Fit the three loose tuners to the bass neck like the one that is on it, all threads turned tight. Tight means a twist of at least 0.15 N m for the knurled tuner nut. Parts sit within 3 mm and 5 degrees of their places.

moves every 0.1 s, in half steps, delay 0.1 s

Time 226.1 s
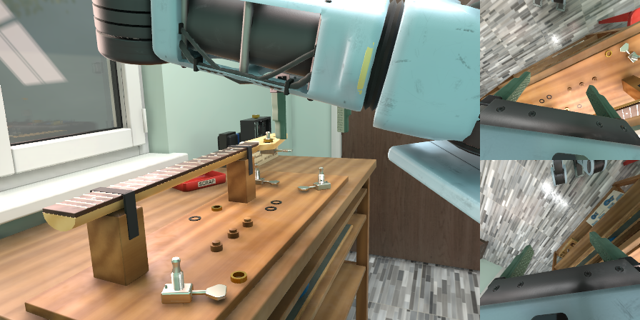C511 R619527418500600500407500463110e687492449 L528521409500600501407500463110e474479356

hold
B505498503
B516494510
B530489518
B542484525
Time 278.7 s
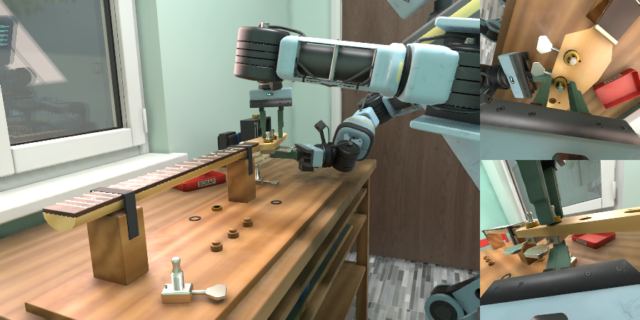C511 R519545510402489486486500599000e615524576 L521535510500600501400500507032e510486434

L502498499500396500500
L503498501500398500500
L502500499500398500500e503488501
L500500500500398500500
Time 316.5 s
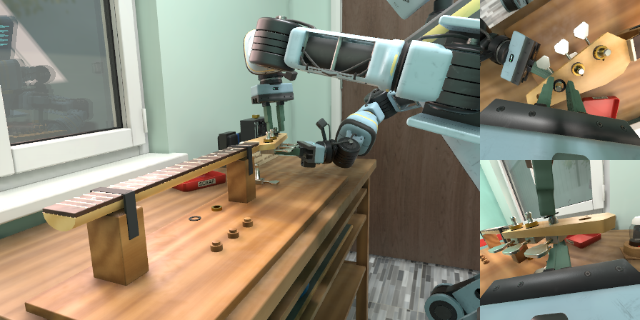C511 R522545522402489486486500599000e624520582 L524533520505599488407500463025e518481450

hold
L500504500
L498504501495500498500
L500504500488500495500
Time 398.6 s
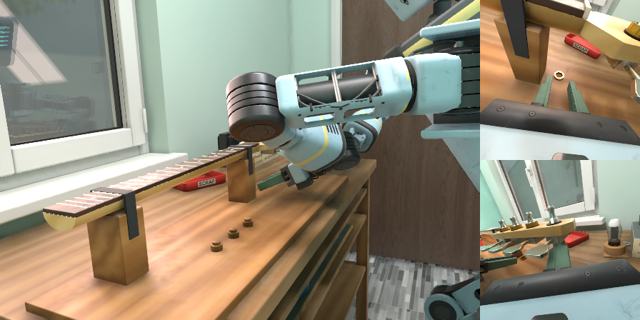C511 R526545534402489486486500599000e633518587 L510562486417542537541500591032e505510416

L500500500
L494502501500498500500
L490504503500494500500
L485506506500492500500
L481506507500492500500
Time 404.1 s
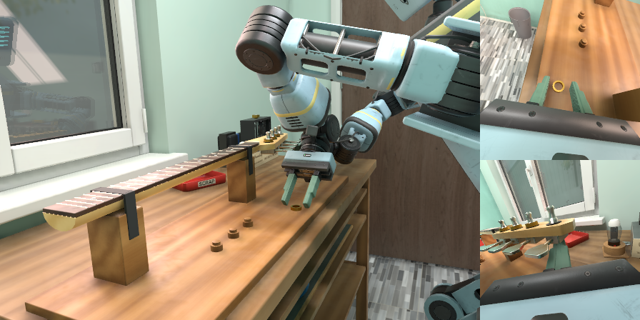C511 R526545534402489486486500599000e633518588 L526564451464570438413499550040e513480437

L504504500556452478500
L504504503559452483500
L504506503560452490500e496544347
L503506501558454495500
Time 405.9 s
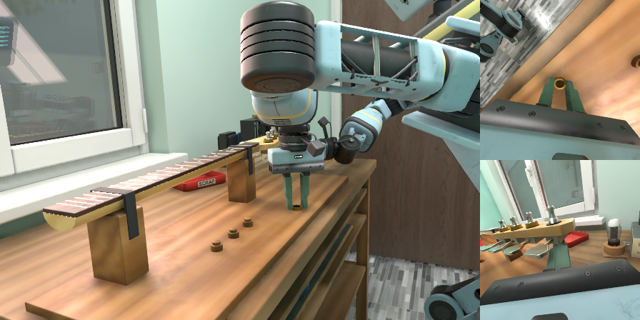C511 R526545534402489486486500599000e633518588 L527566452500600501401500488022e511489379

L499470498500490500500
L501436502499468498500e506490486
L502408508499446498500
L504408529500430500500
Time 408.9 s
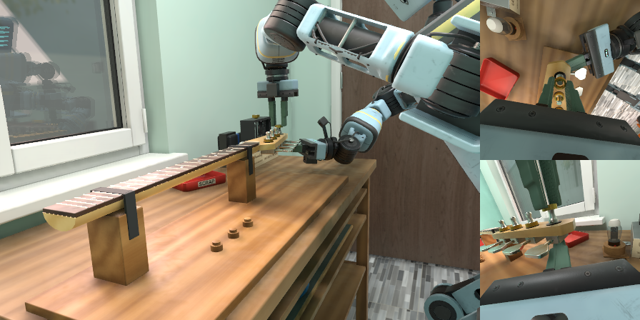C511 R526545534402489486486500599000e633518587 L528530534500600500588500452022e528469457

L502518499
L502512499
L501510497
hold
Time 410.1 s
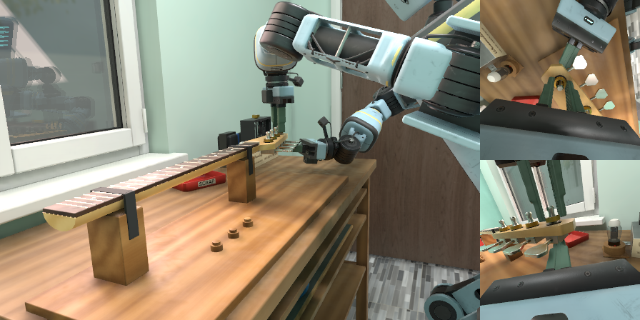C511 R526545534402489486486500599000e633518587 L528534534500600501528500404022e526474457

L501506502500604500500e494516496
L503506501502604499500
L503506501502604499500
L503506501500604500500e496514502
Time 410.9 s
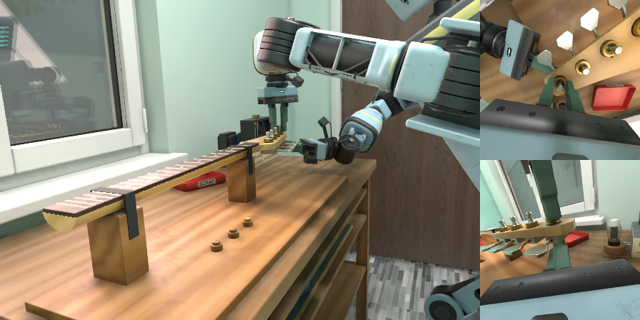C511 R526545534402489486486500599000e633518587 L528534534500600501404500471022e523480457

L503504501500604500500
L504504500502604499500e496510502
L504504500502604499500
L504504500500604500500
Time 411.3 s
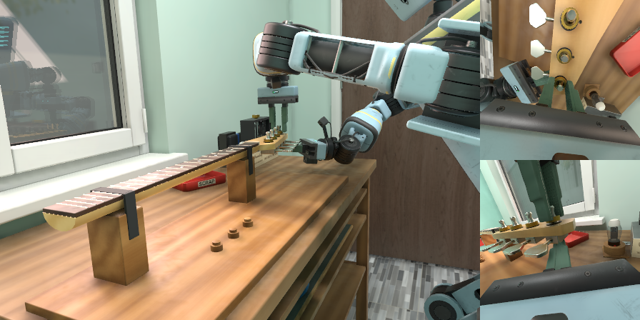C511 R526545534402489486486500599000e633518588 L528534534500600501412500547022e523482457

L504504500500606500500e497510499
L504504500500604500500
L504504498499604498500
L504504498499602498500e497512499
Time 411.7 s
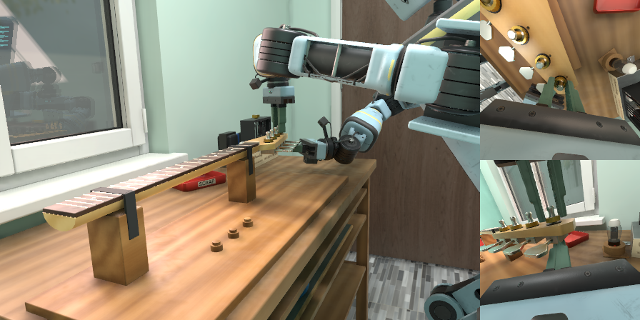C511 R526545534402489486486500599000e633518587 L528534534500600500471500596022e522484457

L504504498502602499500
L504504498500606500500e498508501
L504502498500604500500
L504502498500604500500e497508499
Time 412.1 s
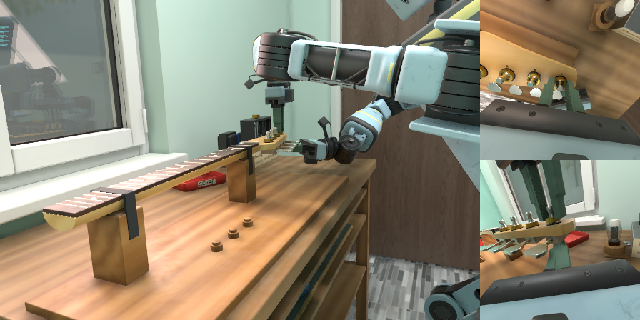C511 R526545534402489486486500599000e633518587 L528534534499600500546500589022e522486457

L504502498499604498500
L504502498499604498500e500506500
L504502498500596500500
L504502498500562500500
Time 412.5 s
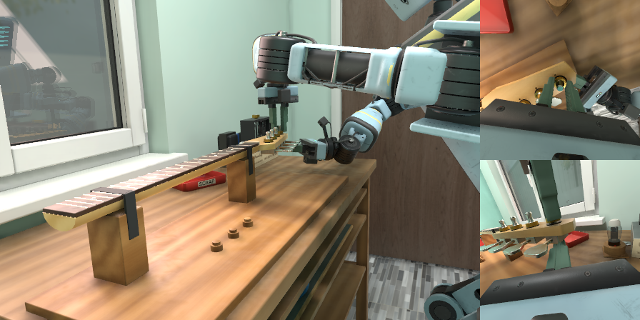C511 R526545534402489486486500599000e633518587 L528534534500600501595500532022e522487457

hold
hold
hold
hold
L502502499499478498510
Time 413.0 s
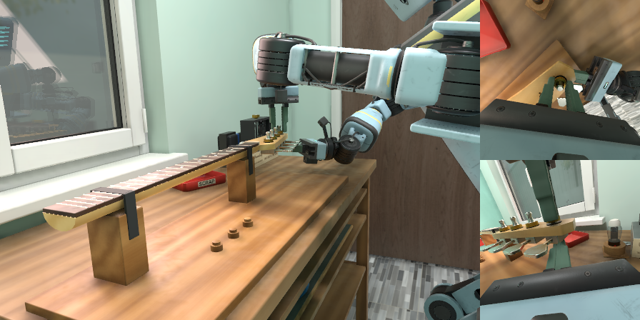C511 R526545534402489486486500599000e633518588 L528534534500600501599500515022e521488457

L503502501499452498500
L503502501500426500500e502494499
L500498500500404500500
L500498500500394500500e503488501
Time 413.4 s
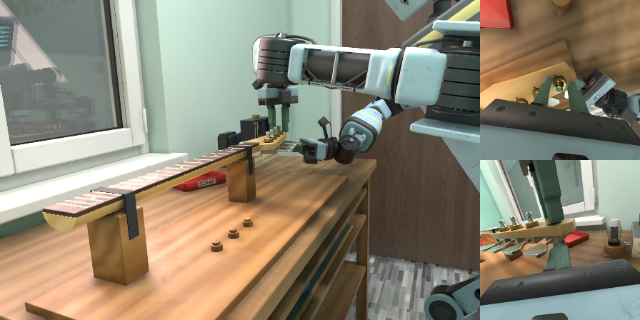C511 R526545534402489486486500599000e633518588 L528534534500600500584500555032e522488458

L502500499500392500500
L502498499500392500500
L501498497500392500500e501488497
L502498499500392500500
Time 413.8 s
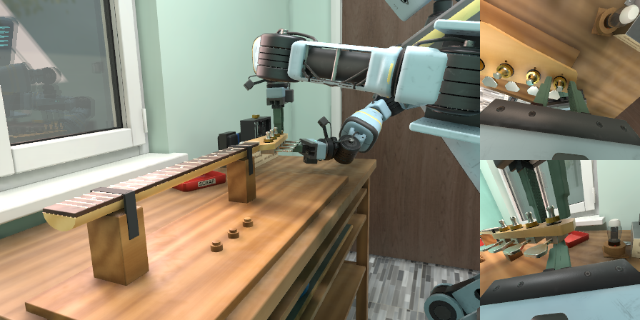C511 R526545534402489486486500599000e633518587 L528535534501600501517499599032e522487457

L502498499500394500500
L502498499500392500500e502492499
L502498499497392499500
L502498499499394498500e504488503
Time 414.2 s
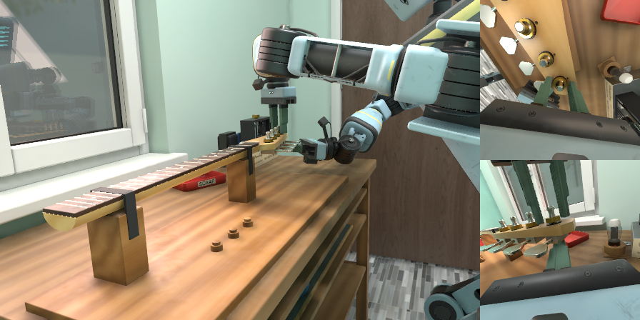C511 R526545534402489486486500599000e633518588 L528534534500600501440500580032e522484457

L502500499500394500500
L501498497500392500500
L502500499500394500500e503490501
L500498500500394500500
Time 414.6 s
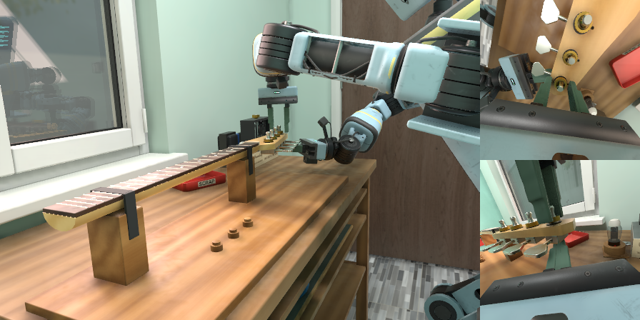C511 R526545534402489486486500599000e633518587 L528534534501600501401501511032e523482457

L502498499500392500500e504484500
L502498499500392500500
L503498501499392498500e507484501
L502500499499392498500
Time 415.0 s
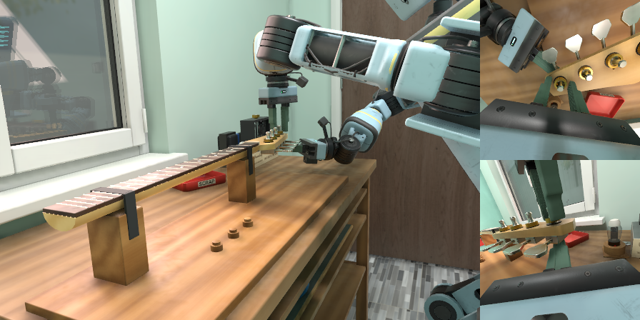C511 R526545534402489486486500599000e633518587 L528534534500600501424501435032e523479457

L502500499500392500500
L502498499500392500500e506484504
L502498499500392500500
L500498500500392500500
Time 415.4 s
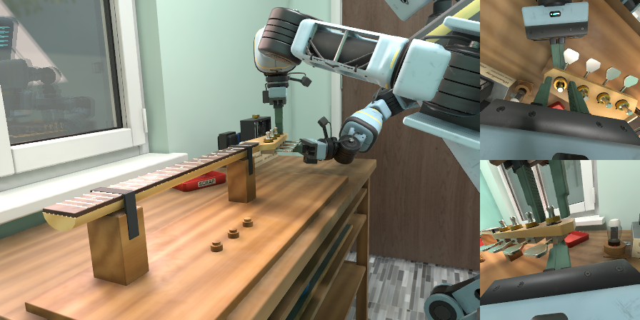C511 R526545534402489486486500599000e633518587 L528534534500600501496501400032e525476457

L500498500500394500500e510482502
L500498500500392500500
L502498499500400500500
L501500497500438500500
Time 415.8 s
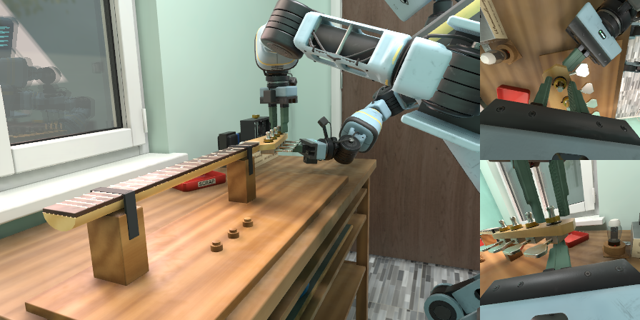C511 R526545534402489486486500599000e633518588 L528534534500600501569501428032e527473457

L502500499500480500500
L502498499500496500500
hold
hold
L500498500500524500468e503496501
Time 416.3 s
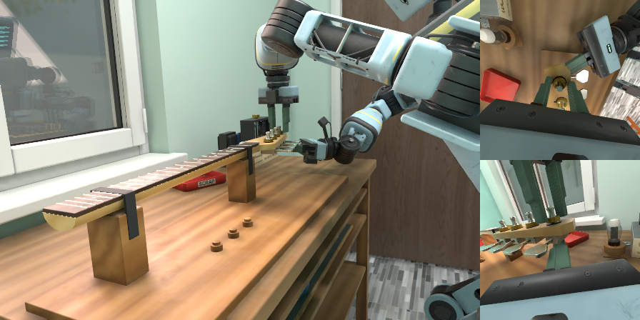C511 R526545534402489486486500599000e633518588 L528534534500600501581500442032e527472457

L500500500500550500500
L502500499500576500500
L502500499500596500500
L502500499500606500500e493516499
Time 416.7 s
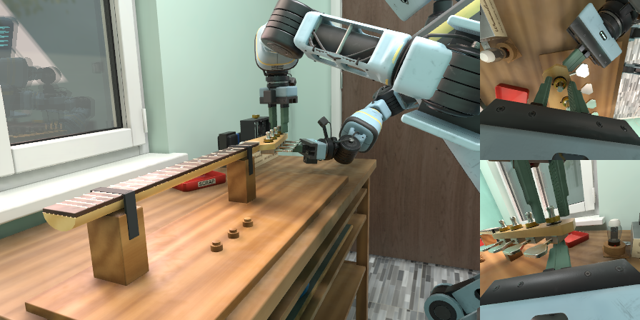C511 R526545534402489486486500599000e633518587 L528534534500600501557500418031e526473457

L500498500502608499500
L501498502502608499500e495512498
L501498502503608501500
L501498502503606501500
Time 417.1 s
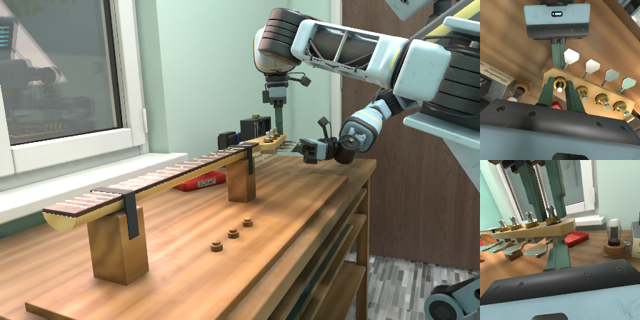C511 R526545534402489486486500599000e633518588 L528534534501600500479501402023e525477457

L501498502503608501500e496510500
L501498502503608501500
L502498504502608499500
L504498503502608499500e496514500
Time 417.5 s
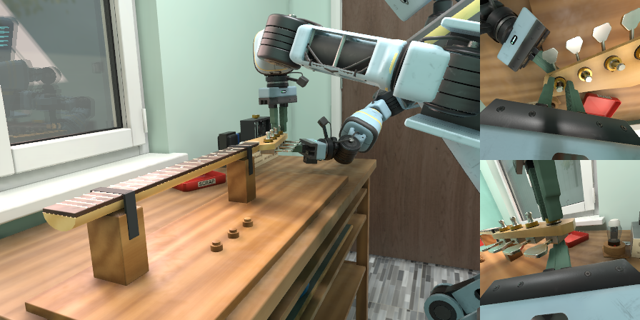C511 R526545534402489486486500599000e633518587 L528534534500600500414500448023e524479457

L504498503504608498500
L504498503504608498500e496512500
L504498503502608499500
L504498503502610499500e499506503
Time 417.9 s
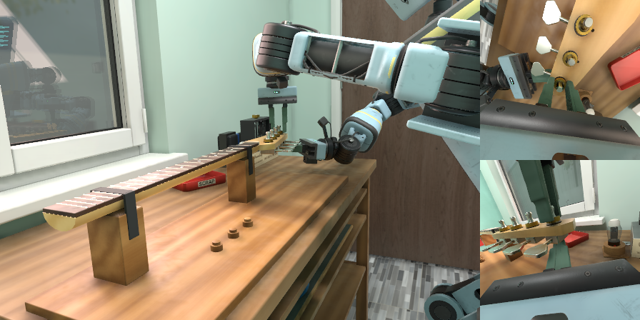C511 R526545534402489486486500599000e633518587 L528534534500600500404500527023e523482457

L505498502502608499500
L505498502502608499500
L505498502502610499500e499508503
L505498502502610499500
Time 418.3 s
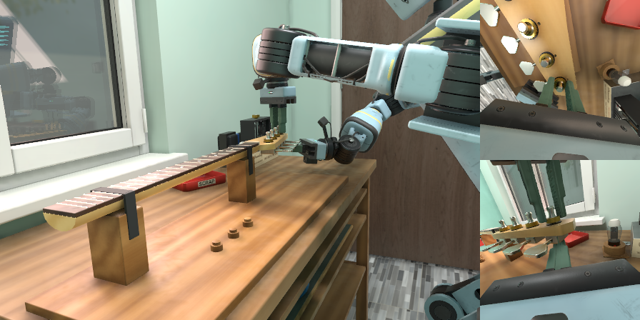C511 R526545534402489486486500599000e633518587 L527534534500600500454500589023e522485457

L505498502500608500500
L505498502500608500500e501506502
L504498500502608499500
L504498500502608499500
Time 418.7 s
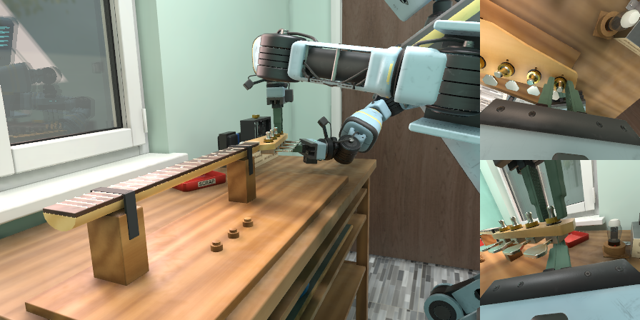C511 R526545534402489486486500599000e633518588 L527534534500600500534500594023e522486458

L504498500502608499500e499502498
L504498500502610499500
L504498498500602500500
L502498499500562500500
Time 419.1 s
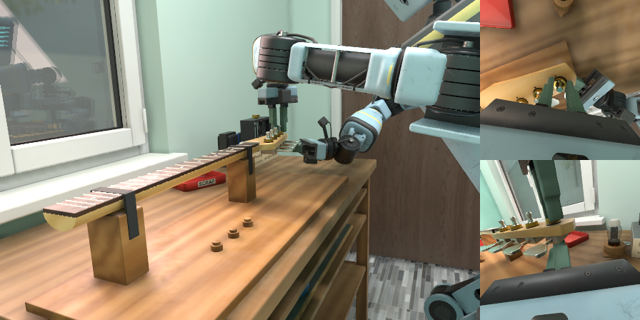C511 R526545534402489486486500599000e633518588 L528534534500600501592500539023e522488458

hold
hold
hold
L502498499499478498510
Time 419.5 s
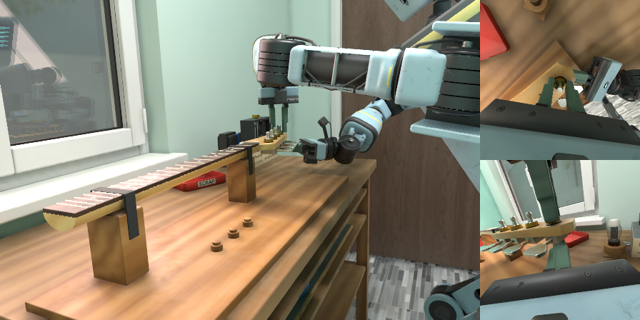C511 R526545534402489486486500599000e633518588 L528534534500600501599500512023e522489458

L502498499499450498509e502494499
L502498499500422500500
L501498497500402500500
L501500497500394500500e500490496
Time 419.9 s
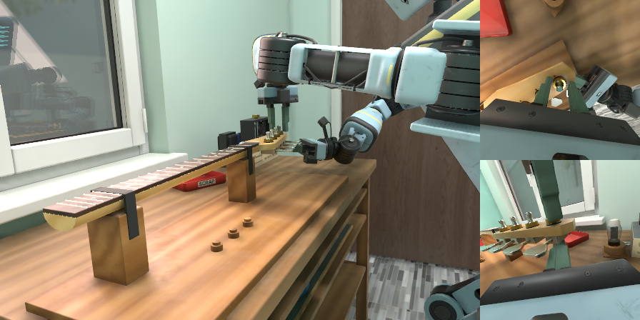C511 R526545534402489486486500599000e633518587 L528534534500600500589500545032e522488458

L502498499500392500500
L502498499500392500500
L502500499500390500500e501492497
L502498499500390500500
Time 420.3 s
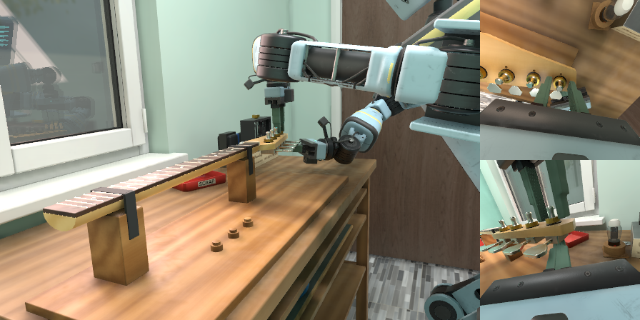C511 R526545534402489486486500599000e633518587 L528534534501600501528499596032e522487457

L502498499498390501500
L502500499497392499500e504488500
L502500499500392500500
L502498499500390500500
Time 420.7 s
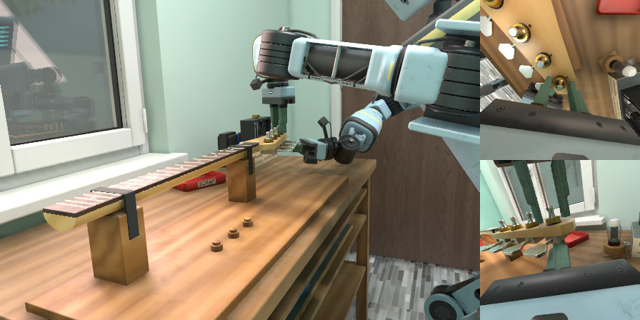C511 R526545534402489486486500599000e633518587 L528534534501600500449500586032e522484457

L502498499500390500500e503490501
L502498499500392500500
L502498499500392500500e504486498
L502498499500392500500
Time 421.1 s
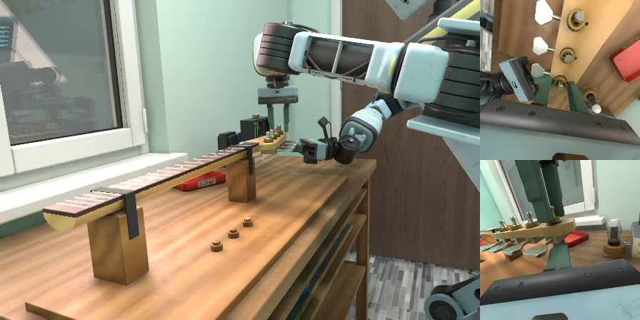C511 R526545534402489486486500599000e633518587 L528534534500600501402500519032e523482457

L502498499499390498500
L502500499499390498500e504488498
L502500499500390500500
L502498499500392500500e506480499
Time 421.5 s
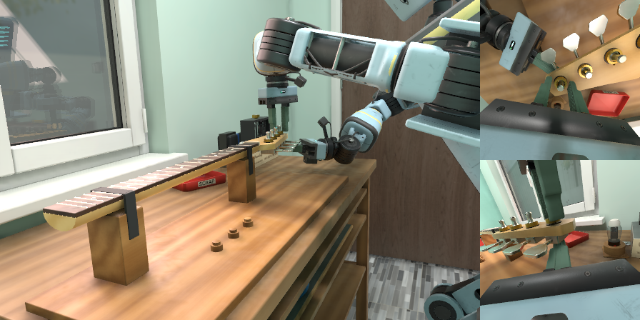C511 R526545534402489486486500599000e633518587 L528534534501600501419501441032e524480457

L502500499500392500500
L500498500500390500500
L502498499500390500500
L500498500500390500500e509482504
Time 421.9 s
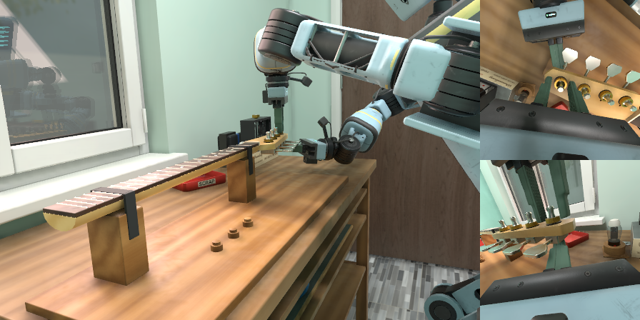C511 R526545534402489486486500599000e633518587 L528534534501600501489501401032e525477457

L502498499500392500500
L502498499500392500500e509482500
L502500499499398498500
L500498500500436500500
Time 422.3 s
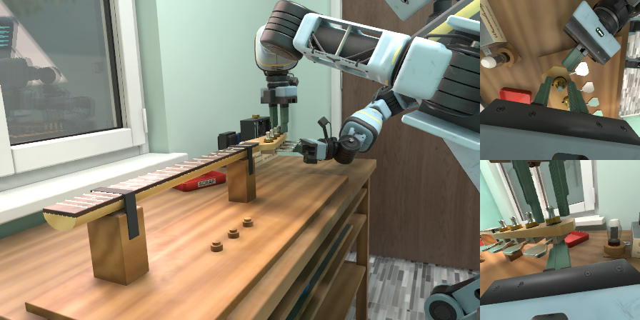C511 R526545534402489486486500599000e633518587 L528534534500600501565501424032e526473457

L499500498500478500500
hold
hold
L502498499500524500468
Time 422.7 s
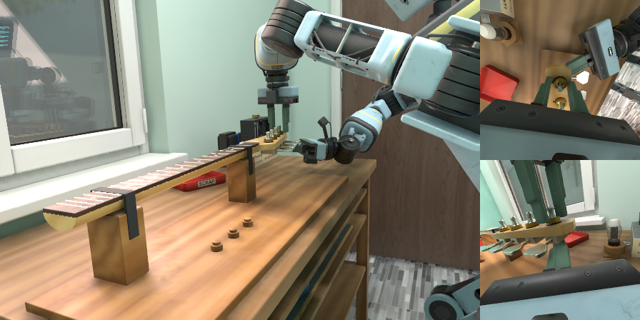C511 R526545534402489486486500599000e633518588 L528534534501600501584500446032e527472457

L502498499500550500500e498504501
L502500499501578502500
L502500499501598502500
L500498500500606500500e495512498
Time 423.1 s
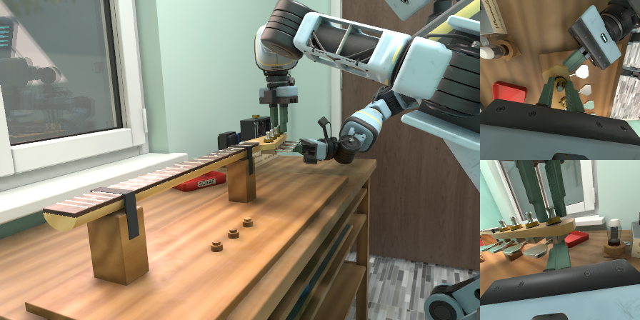C511 R526545534402489486486500599000e633518587 L528534534500600501560500420022e526473457

L500498500502608499500
L500498500503608501500
L500498500501608502500e496512500
L501498502502608499500
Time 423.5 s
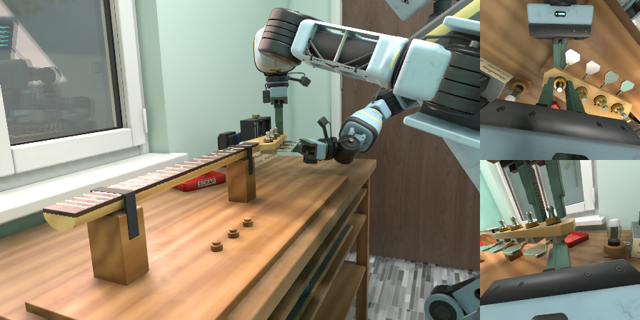C511 R526545534402489486486500599000e633518587 L528534534501600500483501401022e524477457

L501498502502610499500
L501498502503610501500e496510500
L501498502503610501500
L502498504502608499500
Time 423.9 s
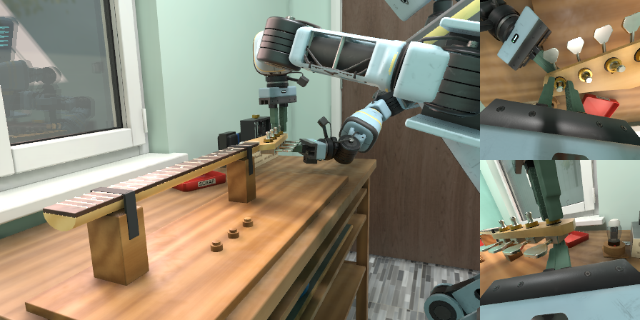C511 R526545534402489486486500599000e633518587 L528534534501600500416500446022e523480457

L502498504502608499500e498510501
L504498503502608499500
L504498503502608499500
L504498503502608499500e497510499
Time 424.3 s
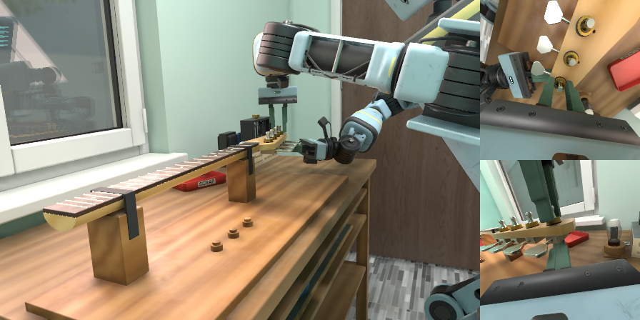C511 R526545534402489486486500599000e633518587 L528534534500600500403500525022e523482457

L504498503504610498500
L504498503502610499500e499506503
L505498502502608499500
L505498502502610499500
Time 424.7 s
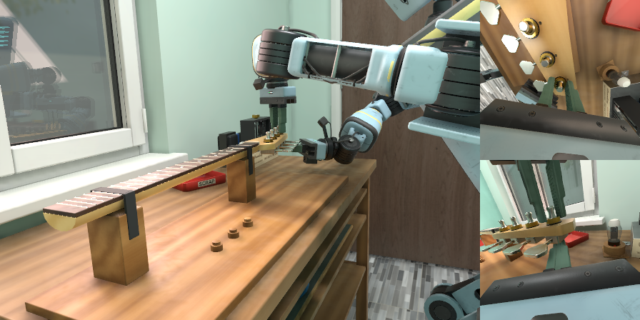C511 R526545534402489486486500599000e633518588 L527534534500600500452500588022e522485457

L505498502502610499500e499508503
L505498502502610499500
L504498500502608499500e499504503
L504498500502610499500
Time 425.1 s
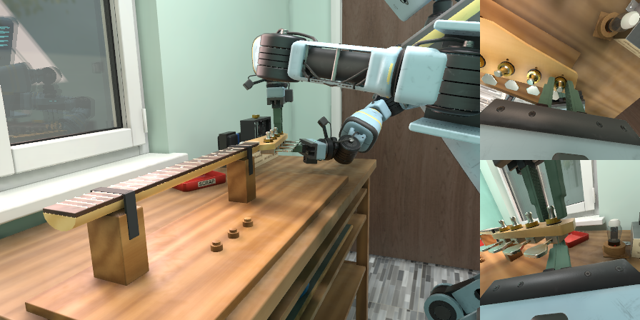C511 R526545534402489486486500599000e633518588 L527534534500600500533500594022e522487457

L504498500502610499500
L504498500500608500500e501506502
L504498498500602500500
L504498498502564499500
